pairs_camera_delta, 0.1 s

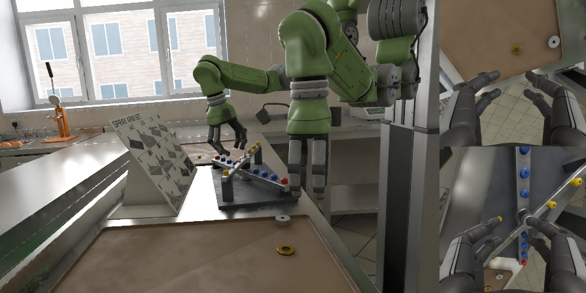R 35 7 938, 28 92 27, 84 -37 39, 43, tips 18 -29 147, 18 31 147, -18 31 147, -18 -23 146. L 158 67 509, 7 98 20, 39 -22 89, 41, tips 19 28 146, 18 -29 146, -18 -29 146, -18 29 146. Base. Camera 327, -7 -98 -20

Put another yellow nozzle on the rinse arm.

R: position x=-8 y=-1 z=-2 rotation rx=-2.0 ry=-8.6 rz=+0.3 grip=-11 thumb thumb_x=+0 thumb_y=+9 thumb_z=-3 index index_x=+0 index_y=-13 index_z=-4 middle middle_x=+0 middle_y=-13 middle_z=-4 ring ring_x=+0 ring_y=+13 ring_z=-4 | L: position x=+0 y=+0 z=+0 grip=+1 thumb thumb_x=+0 thumb_y=+0 thumb_z=+0 index index_x=+0 index_y=+0 index_z=+0 middle middle_x=+0 middle_y=+0 middle_z=+0 ring ring_x=+0 ring_y=+0 ring_z=+0 | base forward=+0 left=+0 turn_left=+0.0
